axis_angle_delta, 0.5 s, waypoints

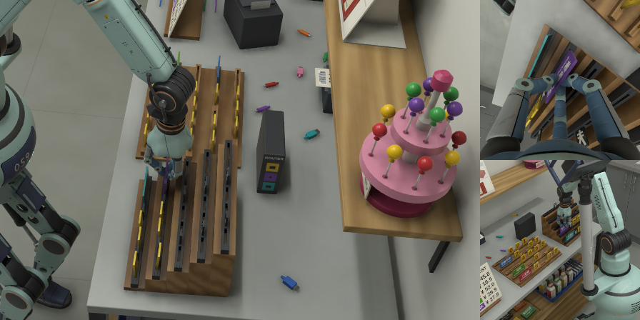R 435 5 932, -1 3 -100, 95 32 0, 0, tips 0 -10 145, 5 4 144, -4 3 145. Base. Camera 804 -989 2132, -14 67 -73, 94 32 11

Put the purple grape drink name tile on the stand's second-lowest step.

position: 0.0 0.0 -1.3; rotation: -0.23 -0.55 0.80 0.1; gripper: 3.1; thumb: 0.0 2.5 -1.8; index: -3.0 -1.8 -2.8; middle: 3.0 -1.7 -2.9
base: -0.1 0.0 0.0
